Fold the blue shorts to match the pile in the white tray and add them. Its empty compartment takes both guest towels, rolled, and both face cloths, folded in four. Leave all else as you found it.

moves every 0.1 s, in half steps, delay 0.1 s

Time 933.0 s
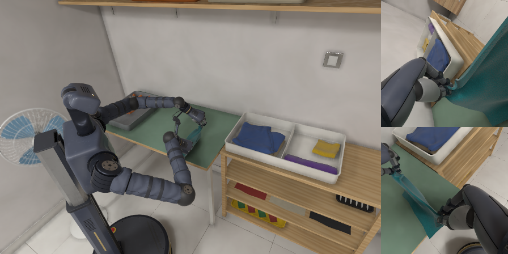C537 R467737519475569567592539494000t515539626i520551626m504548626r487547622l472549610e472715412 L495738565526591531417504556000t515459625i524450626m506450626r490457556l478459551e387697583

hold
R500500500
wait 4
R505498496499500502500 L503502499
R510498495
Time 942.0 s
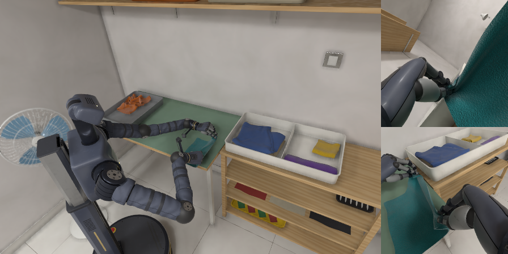C537 R482758516496575566599497510000t515539626i521552626m504548626r487547622l472549610e470731403 L514758561578556472463577552000t515459625i524450626m506450626r490457556l478459551e398737559

R470500515501492482500 L472496520492504493500
R472498516503492483500 L472496520492504493500
R475500515503494488500 L476498516493502496500
R480502509501496491500 L484500511495502497500
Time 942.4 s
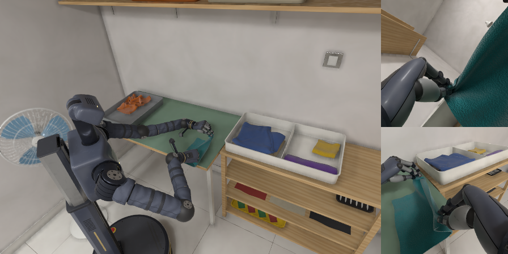C537 R477758520501575566598485515000t515539626i521552626m504548626r487547622l472549610e469732405 L509757565580550468468582549000t515459625i524450626m506450626r490457556l478459551e396739560

R488502504 L492498505
R495500501501498498500
L500498500
hold
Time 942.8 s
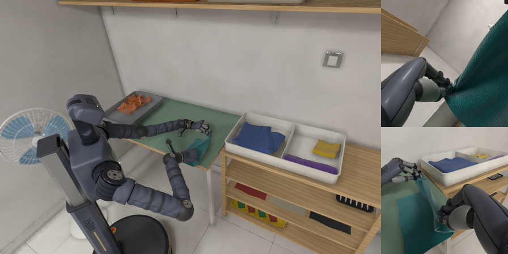C537 R475758521503574567597481517000t515539626i521552626m504548626r487547622l472549610e469734406 L507757566581548466470583547000t515459625i524450626m506450626r490457556l478459551e395740561

hold
R492502502500498496500 L499504502502500501500
R484502507501496491500 L499510502
R477504512501494487500 L496518502502500501500
R473506514501492482500 L493520503502500504500
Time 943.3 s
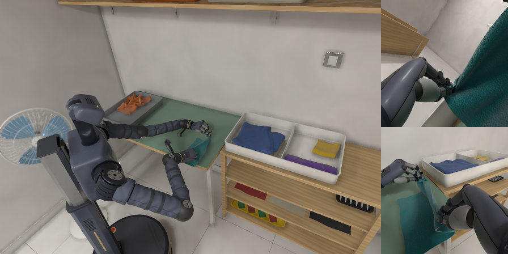C537 R474758522504574567596478518000t515539626i521552626m504548626r487547622l472549610e468734407 L506758566581549467470583547000t515459625i524450626m506450626r490457556l478459551e395740561

R471508513501490479500e495508513 L492520505
R471508513501490479500e497506512 L491520507502500504500
R474508512501492482500 L489518507502498504500
R474512512501492482500 L488518509503498507500
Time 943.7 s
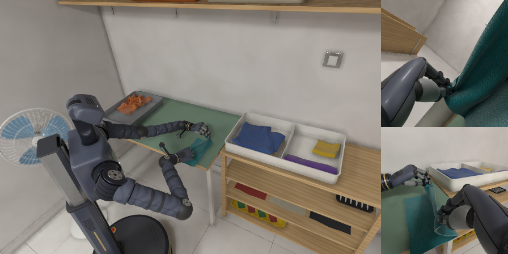C537 R469759525511573568591465523000t515539626i521553626m504548627r487547622l472549610e467736410 L504763567580550467468582548000t515459625i524450626m506450626r490457556l478459551e394740561

R471514513501490482500 L487516511505498508500
R472518511503490483500 L483514513505498510500
R475520511503492483500 L480514514505498510500e473504518
R475522511501492482500 L482514515504496509500e473504518
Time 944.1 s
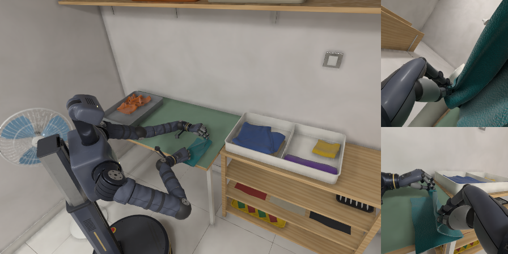C537 R464762528516570569584453528000t515539626i520554626m504549627r487547622l472549610e465740412 L501767569577556469463579549000t515459625i524450626m506450626r490457556l478459551e390743562

R478522510501490482500 L482514515504496509500
R479524508502490485500 L480514514505496510500
R480522506502492485500 L481514512508498510500
R480524506501494487500 L483514513508498510500
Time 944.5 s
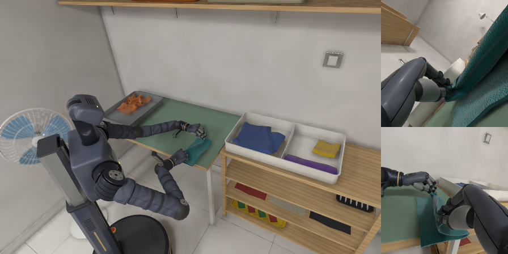C537 R461767530521567571576443532000t515539626i520553626m504548627r487547622l472549610e463743414 L497770572574562473456574551000t515459625i524450626m506450626r490457556l478459551e384744566

R483524506501494487500e493508508 L482514515507496511500
R485524505501492487500 L482514515507496511500
R488520504502494489500 L485512510507498509500
R490516501501496494500 L491508507505498508500
